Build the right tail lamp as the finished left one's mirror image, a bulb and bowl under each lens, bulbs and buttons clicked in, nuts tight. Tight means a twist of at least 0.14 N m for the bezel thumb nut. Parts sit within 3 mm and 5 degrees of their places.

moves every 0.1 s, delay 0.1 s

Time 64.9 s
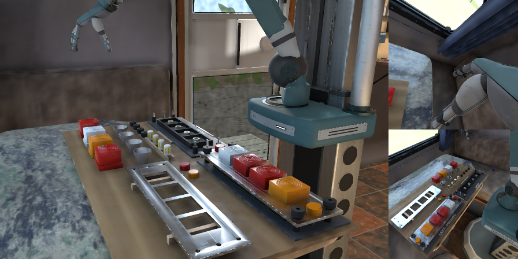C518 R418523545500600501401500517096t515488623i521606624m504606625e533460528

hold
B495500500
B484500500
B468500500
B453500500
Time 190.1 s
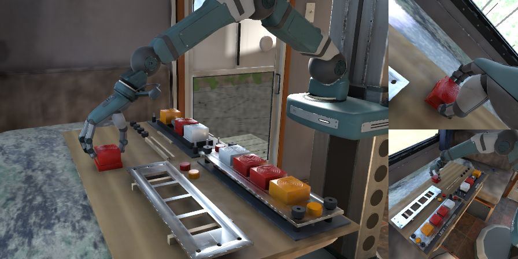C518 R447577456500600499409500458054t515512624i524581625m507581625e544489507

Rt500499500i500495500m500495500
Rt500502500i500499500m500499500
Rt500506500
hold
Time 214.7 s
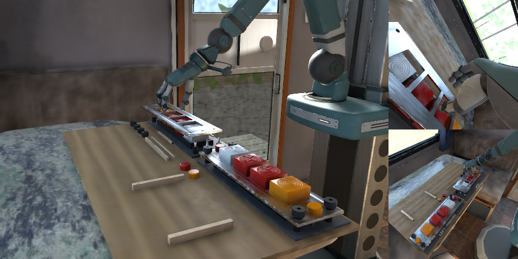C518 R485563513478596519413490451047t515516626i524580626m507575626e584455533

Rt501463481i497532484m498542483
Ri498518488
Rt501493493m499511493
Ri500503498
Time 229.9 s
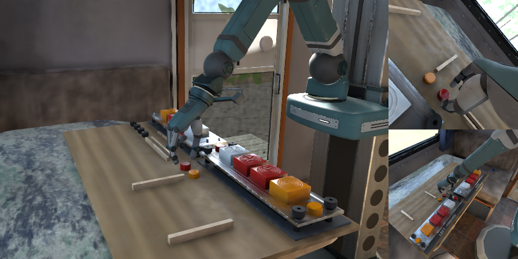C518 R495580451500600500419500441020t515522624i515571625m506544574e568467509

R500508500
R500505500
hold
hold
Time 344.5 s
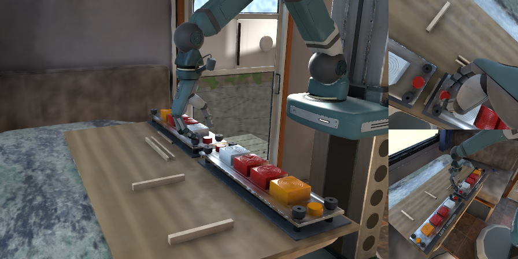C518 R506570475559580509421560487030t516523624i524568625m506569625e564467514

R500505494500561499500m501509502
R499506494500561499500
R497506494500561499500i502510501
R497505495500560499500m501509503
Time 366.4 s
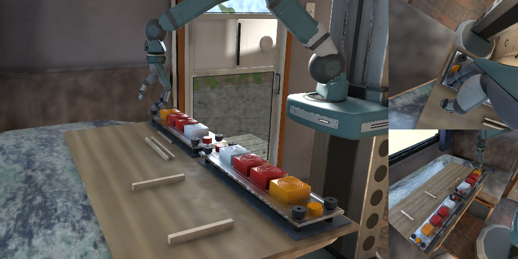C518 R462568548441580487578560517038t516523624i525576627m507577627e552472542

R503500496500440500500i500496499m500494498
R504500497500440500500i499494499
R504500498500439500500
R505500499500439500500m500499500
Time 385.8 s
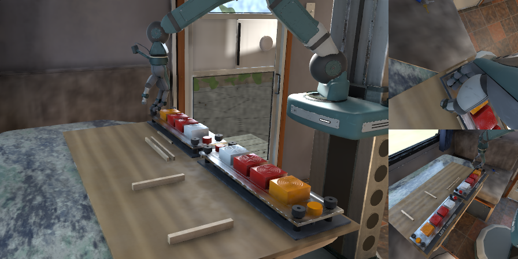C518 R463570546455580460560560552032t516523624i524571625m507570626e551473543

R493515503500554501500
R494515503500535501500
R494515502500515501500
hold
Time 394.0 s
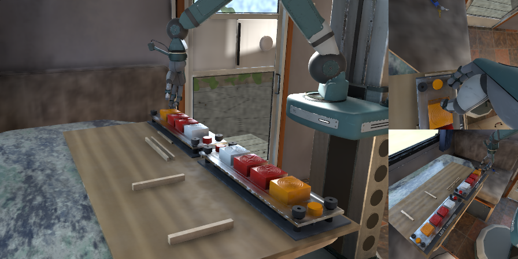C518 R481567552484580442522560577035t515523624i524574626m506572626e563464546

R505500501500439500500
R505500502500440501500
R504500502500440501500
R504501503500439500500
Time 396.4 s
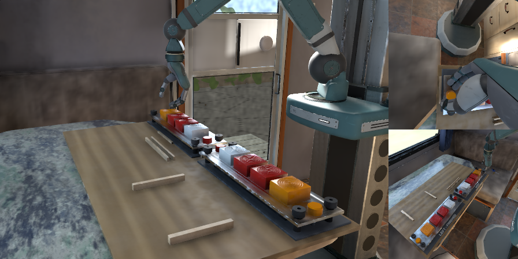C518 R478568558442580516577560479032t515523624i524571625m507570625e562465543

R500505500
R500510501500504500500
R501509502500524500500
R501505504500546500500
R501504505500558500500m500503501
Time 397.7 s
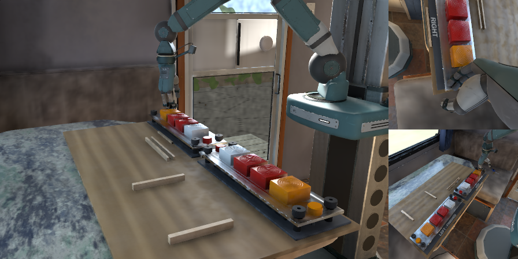C518 R485569561529580553461560430030t516523624i524568625m506569625e555469545

R504504497500561499500i501507501
R503504496500561499500
R503505495500561500500m500506502
R501505495500561500500i501507501
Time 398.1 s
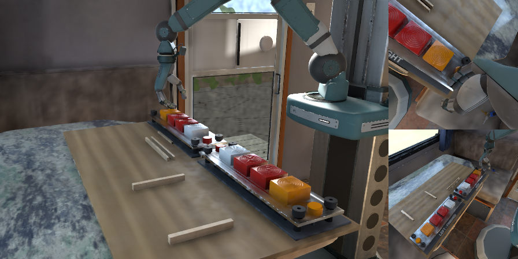C518 R487569558559580513422560483030t516523624i524569625m506569625e556469547

R500504494499561499500i501508501m500507502
R499505495499561499500m500507503
R498505495499561499500
R497505496499561499500i501508502m500507503
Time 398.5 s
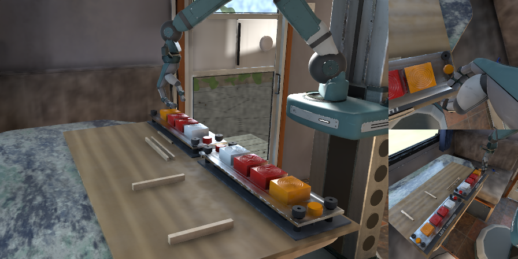C518 R487569555551580469431560541031t516523624i523569625m506569625e558467548

R496505497499561499500
R496505498499561499500
R495505498499561499500i502509501m500508502
R495506499499561499500
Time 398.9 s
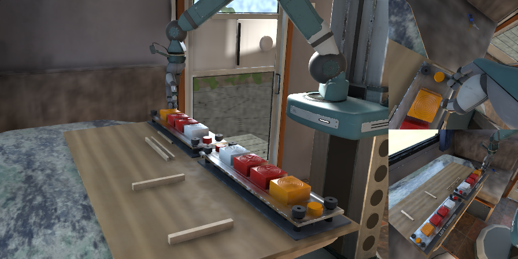C518 R483569553504580440493560580031t516523624i523569626m506570626e561465547

R495506500499561499500
R495506502499561499500
R496506503500561499500
R497506503500561499500
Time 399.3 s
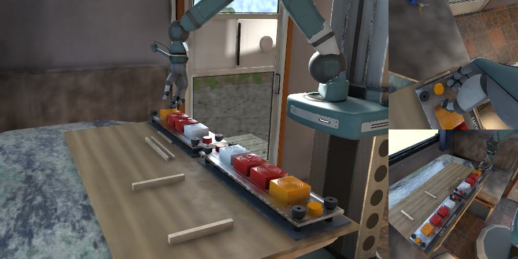C518 R479569554457580457556560557031t516523624i524570626m506570625e563464545

R497505504500557500500m501508502
R499500502500538500500i502509501
R500496501500512500500
R501496499500480500500
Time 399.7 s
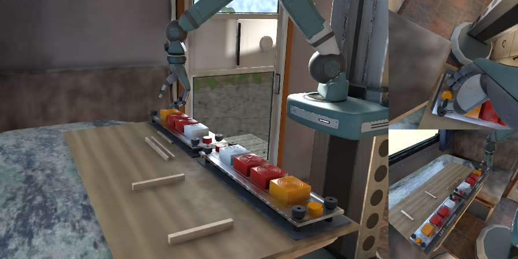C518 R478569557440580497580560505033t516524624i524571626m507572626e562465544

R501498497500455500500m500503500
R502500496500443500500i500501499m500499499
R503500496500440500500i499499499m499494498
R503500496500439500500i499497499
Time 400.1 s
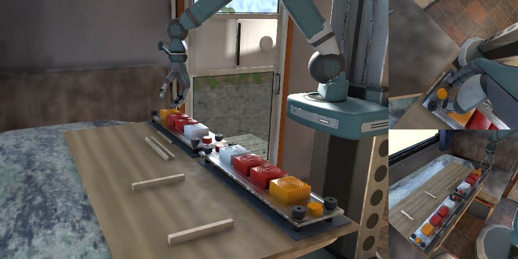C518 R479568555449580468568560542039t515523624i525577626m507577627e563464545

R504500497500439500500i499495500m500495499
R505500498500440500500i499494500m500498500
R505500499500440501500
R504500501500440501500
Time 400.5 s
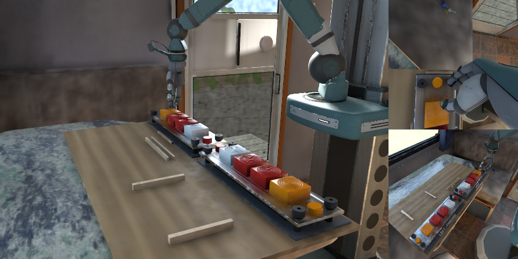C518 R481568552485580442521560577034t515523624i524574625m506571625e562464546

R504500502500440500500
R504500503500440500500
R504500503500440500500
R503500503500440500500
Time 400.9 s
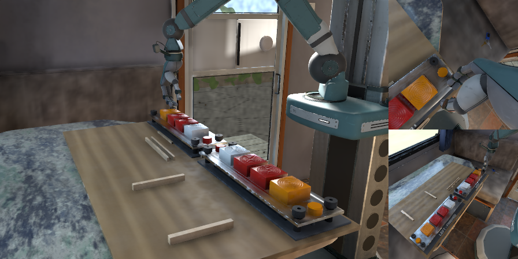C518 R485568554539580454449560561032t515523624i524570625m506571626e560466547

R502500504500440500500
R501501505500439500500
R500500505500440500500
R499500504500440500500
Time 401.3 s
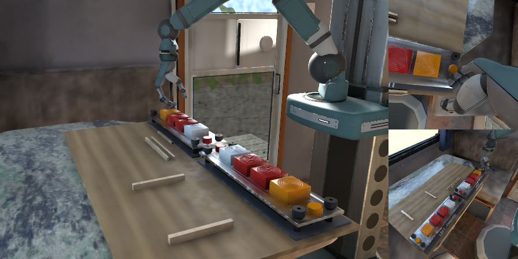C518 R487568557560580499420560502032t515523624i524570625m506571626e557468547

R499500504500440500500
R498500504500440500500
R497500504500439500500
R495500502500440500500
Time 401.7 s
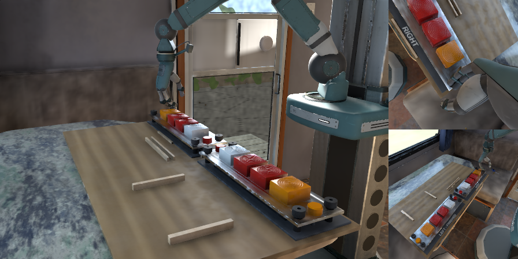C518 R486568560540580545446560441032t515523624i524570625m506571626e556469545

R495500501500440500500
R495500500500440500500
R495500500500439500500
R496500499500439500500
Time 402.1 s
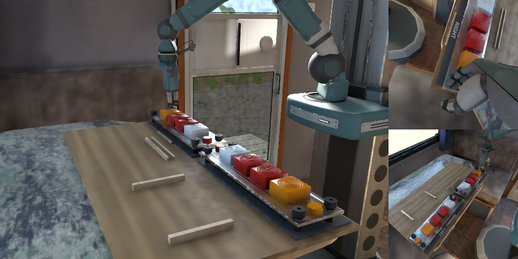C518 R482568562493580560509560421032t515523624i524570625m506571626e558467544

R496500498500440500500
R497499496500440500500
R497500496500444500500
R498500497500463500500
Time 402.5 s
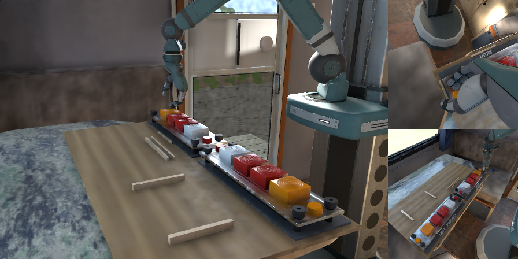C518 R479568560450580534566560455032t515523624i524570625m506571626e561465543

hold
hold
R500500500500500500500
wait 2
R500506501
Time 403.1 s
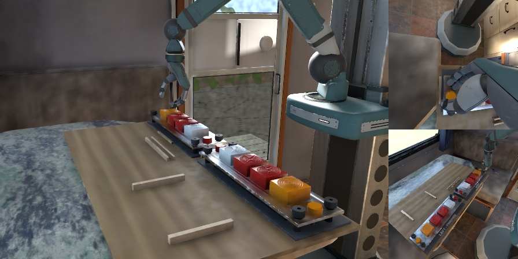C518 R478568558442580516577560479032t515523624i524570625m506571626e562465543

R499510501500504500500
R500509502500524500500
R501505504500546500500
R501504505500558500500
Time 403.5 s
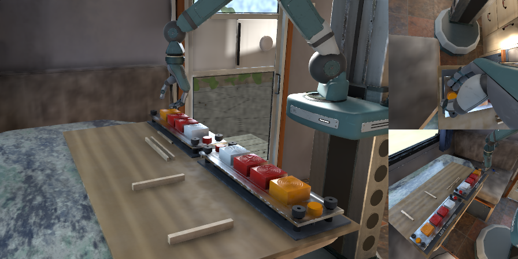C518 R478570559444580523574560469030t515523624i523568625m506568625e560465544

R502504504500561500500i501503501m500503501
R503504504500561500500i501504501m500504501
R504504503500561500500
R505504502500561501500i501505501m500505502
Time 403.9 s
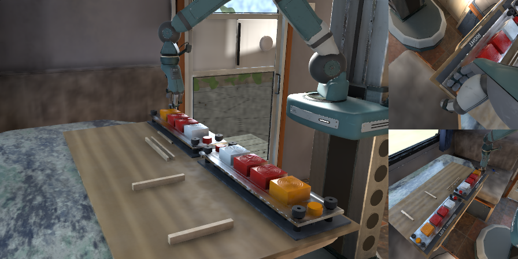C518 R481570561474580554536560428030t515523624i523568625m506568624e557468544

R505504501500561501500
R505504500500561500500i501506501m500505502
R505504499500561500500m500506502
R505504498500561500500i501506501
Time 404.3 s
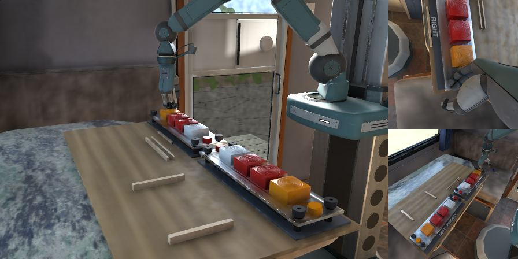C518 R485570561529580553461560430030t516523624i524568625m506569625e555469545

R504505497500562500500i501507501
R503505496500561499500m500506502
R502505495499561499500i501507501
R501505495500561499500m500507502
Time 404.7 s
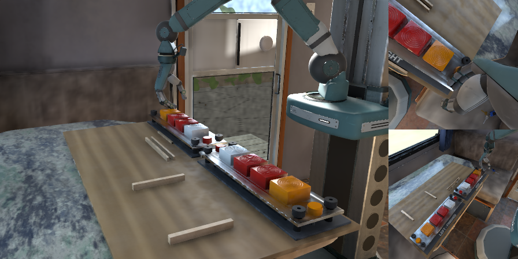C518 R487570558558580513421560484030t516523624i524569625m506569625e556469547

R500505495500561499500i501508501
R499505495500561499500
R498505495500561499500m500508502
R497505496500561499500i501509501
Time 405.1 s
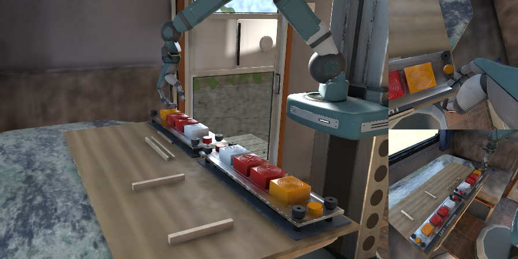C518 R486570554548580464436560548030t516523624i524569625m506569625e558467548

R496505497500561499500m500508502
R496505498500560499500
R495505499500561499500m500508502
R495505500500561499500i501509501m500508502
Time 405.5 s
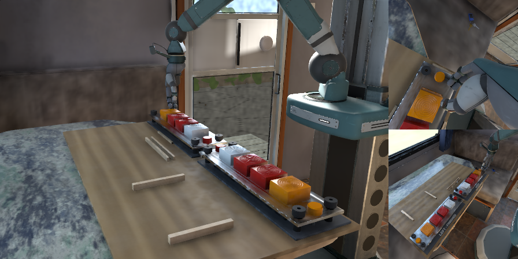C518 R483570552504580440494560580031t516523624i524570625m506570625e561465547

R495505501500561499500
R496505502500561500500m501509502
R497505503500561500500
R497505504500561499500
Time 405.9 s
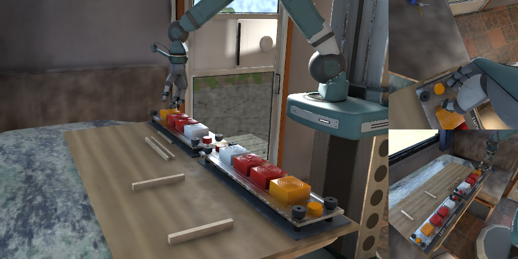C518 R479570554457580457556560557032t516524624i523570625m506570625e563464545

R498505504500558499500i502508502m500508503
R499500503500538500500
R501496501500512500500
R501496499500479500500
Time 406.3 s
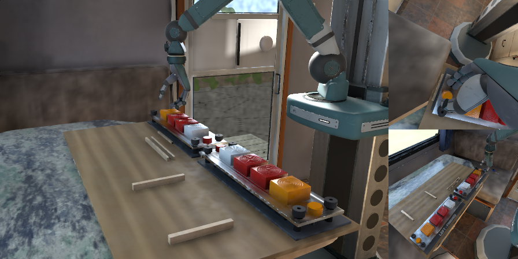C518 R478569557440580497580560504033t516524624i524572626m507572626e562465544

R502498497500455500500m500503500
R502500496500443500500i500501499m500500499
R502500495500440500500i500499499m500496498
R503500496500439500500i499498499m500494498
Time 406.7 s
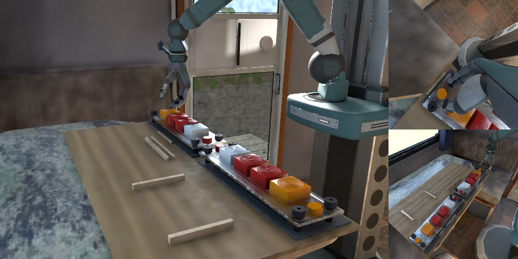C518 R479568555449580469568560542039t515523624i525577627m506577627e563464545

R504500497500439500500i499495500
R505500499500440500500i499495499
R505500499500439501500m500498500
R505500501500440501500m500499500
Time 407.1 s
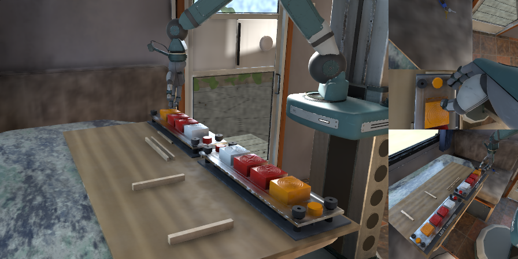C518 R482568552491580441513560579034t515523624i524573626m506571625e562465546

R505500501500440500500i500499500
R504500502500440500500
R503501503500440500500
R503500504500439500500
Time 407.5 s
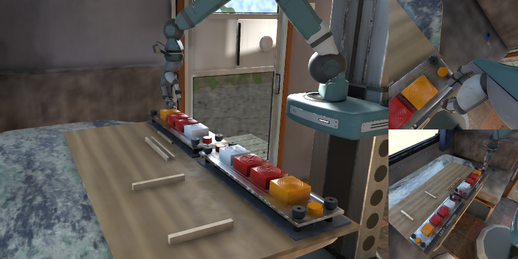C518 R486568553539580454449560561032t515523624i524570625m506571625e560466547

R502500504500439500500
R501500505500440500500
R500500505500440500500
R499500505500440500500
